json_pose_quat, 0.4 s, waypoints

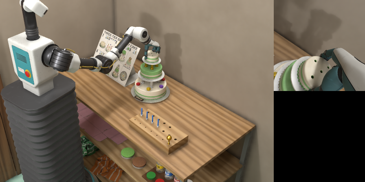R 694 -265 300, 1 -2 -100, 98 -21 1, 78, tips 14 1 124, 24 94 125, 7 93 126, -10 43 56, -22 42 51. Base. Camera -1005 -1460 1443, 65 50 -57, 61 -79 0
{"arm": {"position": [0.694, -0.265, 0.300], "rotation": [0.011, 0.779, 0.627, -0.003], "gripper": 0.078, "thumb": [0.014, 0.001, 0.124], "index": [0.024, 0.094, 0.125], "middle": [0.007, 0.093, 0.126], "ring": [-0.010, 0.043, 0.056], "little": [-0.022, 0.042, 0.051]}, "base": [0.000, 0.000, 0.000]}

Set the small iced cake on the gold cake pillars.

{"arm": {"position": [0.694, -0.264, 0.300], "gripper": 0.079, "thumb": [0.014, -0.002, 0.124], "index": [0.024, 0.095, 0.125], "middle": [0.006, 0.095, 0.126], "ring": [-0.011, 0.043, 0.056]}}
